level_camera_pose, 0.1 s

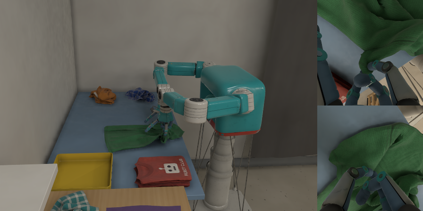R 50 748 1524, 0 100 -1, 11 -1 -99, 0, tips 0 -2 119, -17 0 79, 0 8 122, -98 0 106. L 61 701 1317, 1 100 0, -12 1 99, 0, tips 0 3 120, 99 0 106, 0 -10 124, 17 0 79. Base. Camera 786, 2 38 92, 100 -4 0
R512687631500600499511499401000t500500500i500500500m500500500r500500500 L515675579501600500488501599000t500500500i500500500m500500500r500500500 B500500500

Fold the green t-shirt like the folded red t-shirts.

R513692630500600499512499401000t500503498i500500501m500495497 Lt500497498i499500500m500510495r500500501
